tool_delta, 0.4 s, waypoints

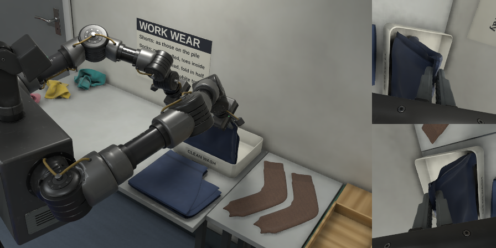R 216 864 1369, 37 78 51, -46 63 -63, 8. L 45 863 1495, 38 78 51, 46 -63 63, 7. Base. Camera 1847, 3 54 84, 100 -5 0

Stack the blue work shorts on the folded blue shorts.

R499641469487500500497 L500359469514501500499 B500500500
